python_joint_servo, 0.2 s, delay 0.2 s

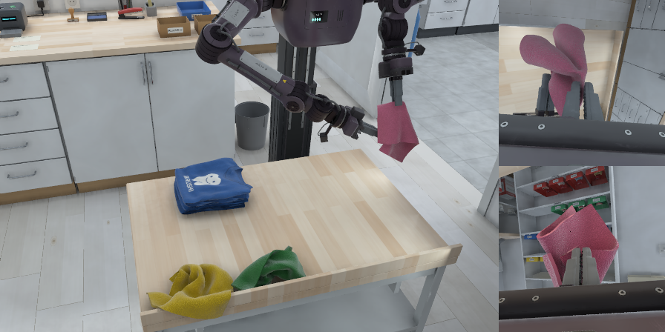R joints 71 45 -108 102 2 8 64, 499 39 1002, 29 88 -38, -95 31 -1, 2. L joints 112 28 -106 113 -73 -13 82, 515 67 1114, 47 -2 -88, 88 -3 47, 5. Torso joints 833. Base. Camera 1561 -694 1713, -79 24 -56, 28 96 2
right.servo_j([1.231, 0.783, -1.882, 1.779, 0.026, 0.135, 1.122])
right.gripper.move(0.002)
left.servo_j([1.947, 0.485, -1.857, 1.969, -1.273, -0.224, 1.428])
left.gripper.move(0.005)
torso.move(0.833)
base.move(0.000, 0.000, 0.000)

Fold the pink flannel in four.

right.gripper.move(0.000)
left.gripper.move(0.007)
